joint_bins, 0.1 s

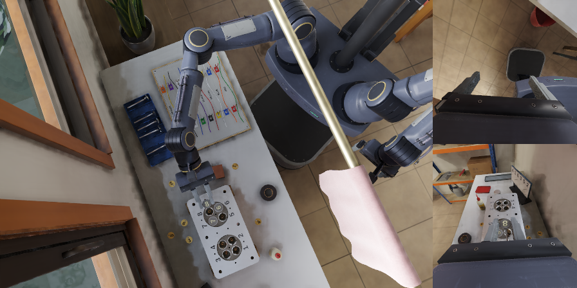R joints 23 75 75 61 -50 49 137, 691 0 244, 34 77 -54, 92 -40 0, 26. L joints 16 -17 4 136 -22 58 0, 232 290 214, 0 0 -100, 0 -100 0, 110. Torso joints 539. Base. Camera 690 42 1365, -14 -13 -98, -69 72 0

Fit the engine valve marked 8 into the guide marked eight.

131 132 128 134 127 113 129 1 128 128 128 128 128 128 128 255 128 128 128 128
